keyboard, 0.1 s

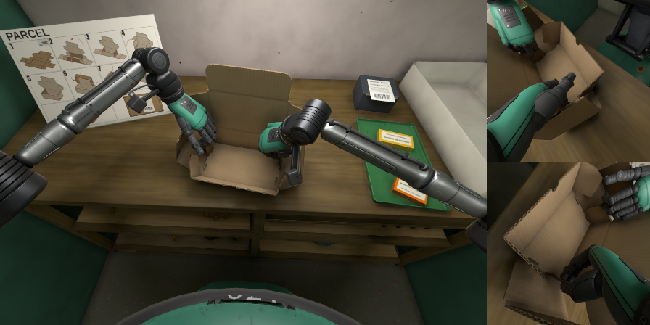R 102 479 367, 41 86 30, -89 29 36, 0, tips 15 37 124, 23 51 125, 6 52 125, -10 43 56, -22 42 51. L -158 459 402, -30 95 4, -93 -30 21, 0, tips 65 -96 79, 23 -80 105, 5 -84 111, -13 -80 106, -32 -69 91. Base. Head 3 50. Camera 540, 0 82 58, 100 0 0

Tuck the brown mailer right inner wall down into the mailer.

L> a5 r9 s13 i3 l1
